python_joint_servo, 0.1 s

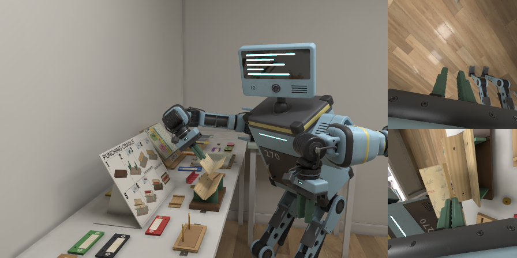R joints 127 33 -88 83 135 -93 9, 485 -99 180, -45 44 -77, 55 -55 -63, 2. L joints -22 113 54 96 104 -90 14, 490 451 139, 0 0 -100, -17 -99 0, 20. Torso joints 378. Base. Camera 1199 1001 562, -51 -84 -19, -85 52 -1
right.servo_j([2.220, 0.569, -1.541, 1.442, 2.358, -1.615, 0.153])
right.gripper.move(0.002)
left.servo_j([-0.383, 1.971, 0.949, 1.667, 1.824, -1.568, 0.248])
left.gripper.move(0.020)
torso.move(0.378)
base.move(0.000, 0.000, 0.000)

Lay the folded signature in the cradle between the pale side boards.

right.servo_j([2.136, 0.497, -1.553, 1.276, 2.380, -1.616, 0.037])
right.gripper.move(0.000)
left.servo_j([-0.382, 1.970, 0.949, 1.669, 1.824, -1.569, 0.250])
